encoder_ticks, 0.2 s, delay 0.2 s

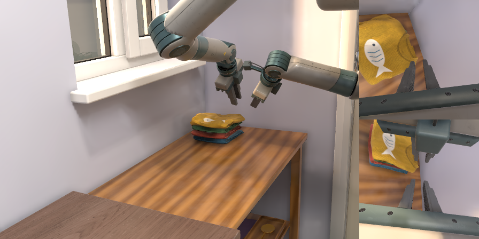R joints -10 -1 -31 115 -53 -83 11, 473 -180 934, 62 -48 -62, 0 -79 61, 22. L joints 55 12 -94 88 -137 40 -87, 563 -180 931, 24 -60 -77, 1 -79 62, 21. Torso joints 943. Base. Camera -335 1052 1285, 67 -69 -27, -72 -69 -5
1930,2035,1699,3355,1447,1108,2169,22,2678,2180,978,3046,486,2504,1059,21,943,0,0,2048

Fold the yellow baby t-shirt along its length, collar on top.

1933,2034,1699,3352,1448,1107,2168,22,2678,2180,978,3043,490,2501,1056,21,943,-8,-3,2009
